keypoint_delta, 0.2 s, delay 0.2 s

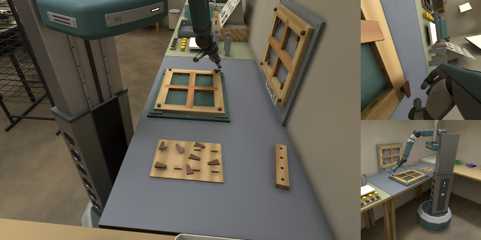R 221 496 1114, 59 81 -1, 3 0 100, 14, tips 17 26 106, 17 68 108, 6 43 74. Base. Camera 1366, 1 62 79, 100 -1 0

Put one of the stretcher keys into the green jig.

R500495500500500494500500506t500494509i498509510m500500500 B500500500
